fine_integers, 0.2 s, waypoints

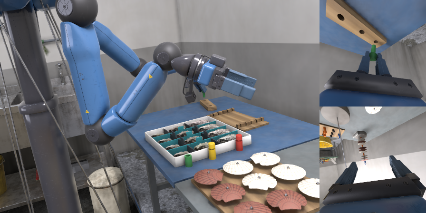R 460 -452 327, 77 -47 -43, 52 85 0, 94. L 696 540 99, 50 26 -82, -46 89 1, 21. Base. Camera 104 -1099 501, 18 95 -26, 97 -22 -13
45950,-45183,32664,5540,19519,-3504,9400,69568,54048,9947,-6000,24805,1952,2149,0,0,0

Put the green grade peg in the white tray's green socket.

45910,-45233,32666,5545,19515,-3489,9400,67589,49608,11742,-5137,25186,1701,1002,-19,-5,0
